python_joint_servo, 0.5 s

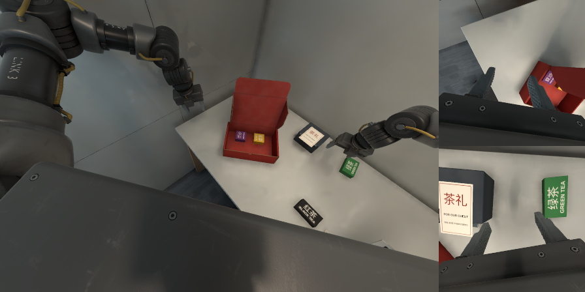R joints 85 55 -107 93 -58 -18 -34, 562 -444 114, 27 -8 -96, -34 -94 -1, 80. L joints 104 34 -117 104 -59 -3 -1, 565 237 214, 21 -9 -97, 33 -93 16, 60. Torso joints 804. Base. Camera 116 15 704, 50 12 -86, 23 -97 0
right.servo_j([1.476, 0.952, -1.873, 1.616, -1.020, -0.306, -0.599])
right.gripper.move(0.080)
left.servo_j([1.813, 0.600, -2.046, 1.822, -1.034, -0.052, -0.013])
left.gripper.move(0.060)
torso.move(0.804)
base.move(0.000, 0.000, 0.000)

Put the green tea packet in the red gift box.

right.servo_j([1.479, 1.068, -1.897, 1.415, -0.989, -0.178, -0.747])
left.servo_j([1.806, 0.600, -2.049, 1.819, -1.029, -0.058, -0.016])
torso.move(0.807)
